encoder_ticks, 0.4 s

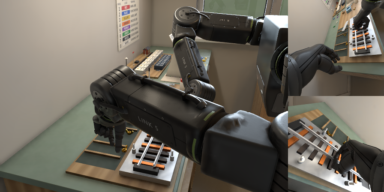R joints 99 -3 -122 115 54 -81 135, 387 64 49, 0 0 -100, 99 -11 0, 0, tips 14 32 90, 16 43 92, 6 37 53, -8 36 47, -18 35 42. L joints 84 82 -84 113 106 -57 -29, 453 302 172, 0 0 -100, -58 82 1, 16, tips 13 -25 105, 20 -53 105, 5 -53 105, -9 -34 55, -18 -33 50. Torso joints 746. Base. Camera 248 750 514, 27 -87 -41, -96 -30 0
3171,2015,664,3359,2658,1124,3586,0,14,32,90,16,43,92,6,37,53,-8,36,47,-18,35,42,3006,2982,1087,3335,3252,1400,1719,16,13,-25,105,20,-53,105,5,-53,105,-9,-34,55,-18,-33,50,746,0,0,2048

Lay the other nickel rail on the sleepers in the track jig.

3165,2015,655,3353,2646,1135,3588,0,17,42,85,19,32,83,6,38,53,-8,35,47,-18,35,42,3005,2982,1087,3335,3252,1400,1719,16,13,-25,105,20,-53,106,5,-54,106,-9,-34,54,-18,-33,50,746,0,0,2048
